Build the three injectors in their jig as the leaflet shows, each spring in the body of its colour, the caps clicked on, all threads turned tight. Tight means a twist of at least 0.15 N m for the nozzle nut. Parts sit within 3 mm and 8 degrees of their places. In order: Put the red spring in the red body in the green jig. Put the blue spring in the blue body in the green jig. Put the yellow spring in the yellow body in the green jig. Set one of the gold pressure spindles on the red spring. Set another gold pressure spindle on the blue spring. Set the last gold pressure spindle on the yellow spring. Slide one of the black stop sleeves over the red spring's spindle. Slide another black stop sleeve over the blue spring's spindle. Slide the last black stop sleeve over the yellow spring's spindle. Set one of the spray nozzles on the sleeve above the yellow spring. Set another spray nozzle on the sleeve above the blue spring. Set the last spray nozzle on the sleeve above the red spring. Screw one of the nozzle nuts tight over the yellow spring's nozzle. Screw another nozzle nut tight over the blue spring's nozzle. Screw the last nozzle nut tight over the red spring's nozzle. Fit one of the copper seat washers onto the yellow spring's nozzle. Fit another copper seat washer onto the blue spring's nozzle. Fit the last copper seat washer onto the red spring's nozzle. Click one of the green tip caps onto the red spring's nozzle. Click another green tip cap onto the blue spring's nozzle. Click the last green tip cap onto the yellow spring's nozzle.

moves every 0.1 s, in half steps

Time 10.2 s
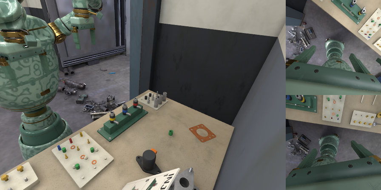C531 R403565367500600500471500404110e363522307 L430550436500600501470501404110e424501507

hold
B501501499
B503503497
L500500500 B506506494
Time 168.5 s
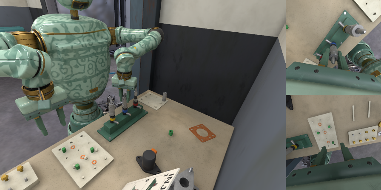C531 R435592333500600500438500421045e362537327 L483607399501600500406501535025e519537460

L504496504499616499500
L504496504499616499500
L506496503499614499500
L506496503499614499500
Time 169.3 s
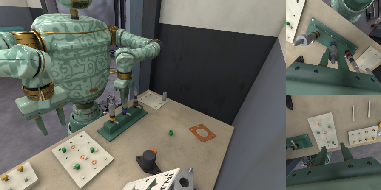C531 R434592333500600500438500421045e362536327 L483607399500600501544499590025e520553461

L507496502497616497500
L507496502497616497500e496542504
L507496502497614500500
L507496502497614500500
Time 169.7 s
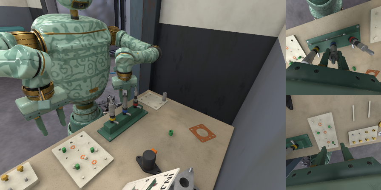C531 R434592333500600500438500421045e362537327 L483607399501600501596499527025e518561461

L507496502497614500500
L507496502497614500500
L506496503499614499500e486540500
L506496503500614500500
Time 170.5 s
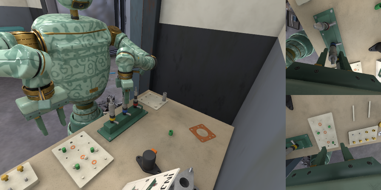C531 R435592333500600500438500421045e362536327 L484606399501600500530500404036e513575461

hold
L496498498500492500500
L497498500500454500500e504492502
L500498500500412500500
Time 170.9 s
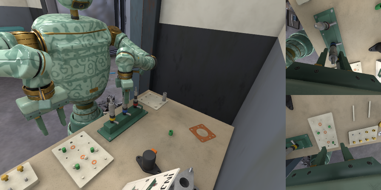C531 R435592333500600500438500421045e362536327 L484606399501600500540500408036e514574461

L499500501500390500500
L500500500500386500500
L499498501499384501500e514466503
L500496500499384501500
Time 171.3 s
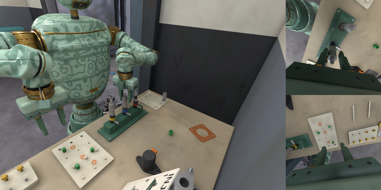C531 R435592333500600500438500421045e362536327 L484607399501600500594499467036e517567461

L499498501500386500500
L500498500500386500500
L499498499500386500500e508466500
L499498501499386501500
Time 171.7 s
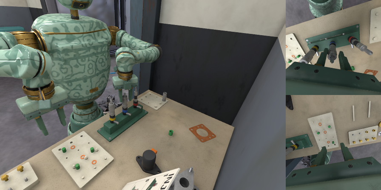C531 R435592333500600500438500421045e362536327 L484606399501600500588499548036e519558461

L499498501499386501500
L499498501501386501500
L500498500501386501500
L499498499500386500500
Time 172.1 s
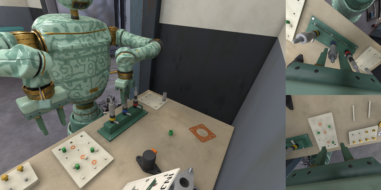C531 R435592333500600500438500421045e362536327 L484606399501600500523500597036e520550461

L499498501500386500500e500468497
L499500501500386500500
L499500501499386501500
L500498500499386501500
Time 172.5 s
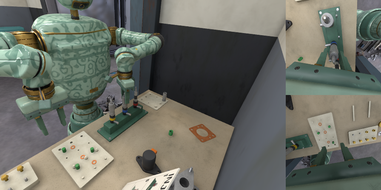C531 R435592333500600500438500421045e362537327 L484607399501600500443501582036e520543461

L499498501500386503500
L499498501501386501500
L499498499500386500500
L499498499500386500500
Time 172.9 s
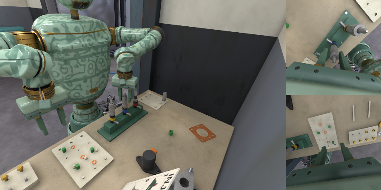C531 R435592333500600500438500421045e362537327 L484606399501600500401501513036e519534459

L499498501499386501500
L499498501499386501500
L499500501501388501500
L500500500501386501500
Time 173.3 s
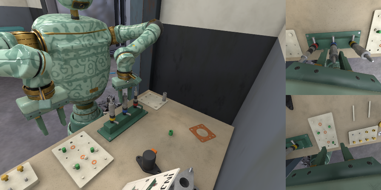C531 R435592333500600500438500421045e362537327 L484606399501600500424501435036e516526458

L500498500500386500500
L499498501500386500500e483466494
L499500501499386501500
L499500501499394501500
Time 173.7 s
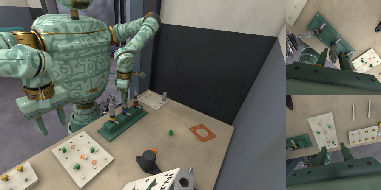C531 R435592333500600500438500421045e362536327 L484606399501600500497500400036e512518456

L499498501500432500500
L499498501500474500500
hold
hold
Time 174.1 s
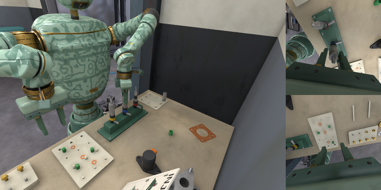C531 R435592333500600500438500421045e362536327 L484606399501600500528500404036e510515456

hold
hold
L500500500500500500484
hold
hold
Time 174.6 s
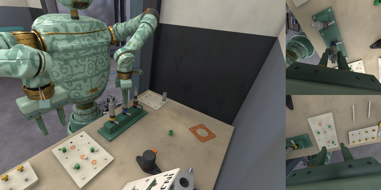C531 R435592333500600500438500421045e362536327 L484606399501600500528500404027e510515455

hold
L500498500500526500500
L500498500500570500500
L500498500499602499500
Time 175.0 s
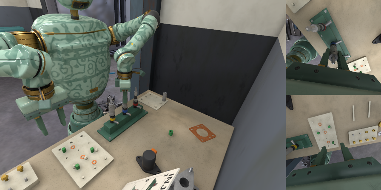C531 R435592333500600500438500421045e362537327 L484606399501600501505500400025e512518456

L499498501499612499500
L499498501499614499500
L500498503500616500500
L500498503500614500500
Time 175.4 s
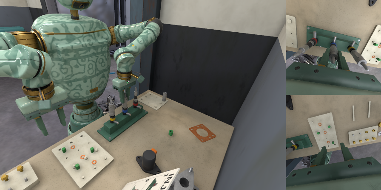C531 R435592333500600500438500421045e362536327 L484606399501600500429501429025e516526458

L500498503500614500500
L501498504500614500500
L501498504500614500500
L503498503500614500500
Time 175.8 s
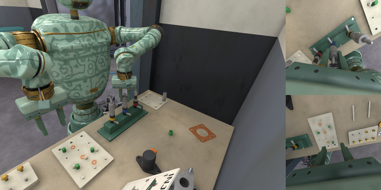C531 R435592333500600500438500421045e362536327 L484607399501600500400501505025e519535459

L504498504500614500500
L504498504499614499500
L504496504499614499500
L506496503500614497500
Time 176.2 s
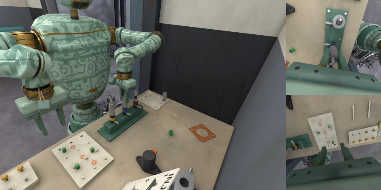C531 R434592333500600500438500421045e362536327 L483607399500600500436500577025e520543460

L506496503500614497500
L506496503499614499500
L507496504499614499500
L508496503499614499500
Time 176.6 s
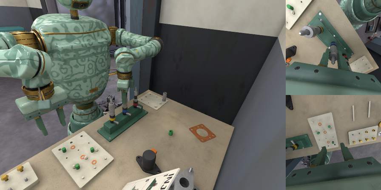C531 R434592333500600500438500421045e362536327 L483607399500600501515499599025e520550461

L507496502499614499500e498540504
L507496502499614499500
L507496502499614499500
L507496502497616500500
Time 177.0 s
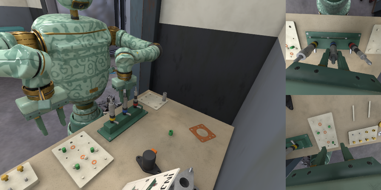C531 R435592333500600500438500421045e362537327 L483607399501600501583499555025e519558461

L507496502497614500500
L507496502497614500500e490542504
L507496502497614500500
L507496502497614500500
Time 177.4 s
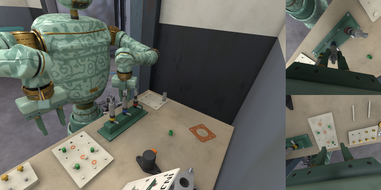C531 R434592333500600500438500421045e362536327 L483607399501600501597499475025e517566461

L506496503497614500500
L506496503499606499500e486536500
L506496503500592500500
L504496502500574500500
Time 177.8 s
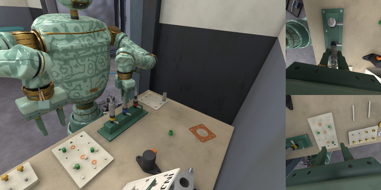C531 R435592333500600500438500421045e362536327 L483607399501600500559500419025e514573461

L504496502499560499500
L506496503499542499500
hold
L504496504
